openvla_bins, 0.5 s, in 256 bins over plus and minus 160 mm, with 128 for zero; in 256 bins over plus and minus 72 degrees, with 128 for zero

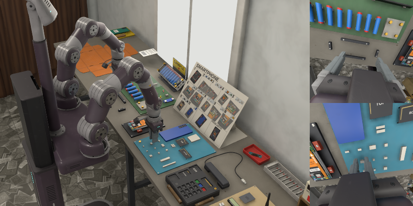R -6 179 2037, 0 82 57, 48 51 -72, 20. L -204 -126 2297, -1 82 58, 46 51 -72, 94. Base. Camera 1354, 0 -82 -58

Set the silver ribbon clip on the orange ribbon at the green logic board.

120 141 131 128 130 130 53 128 128 128 128 128 128 255 128 128 128
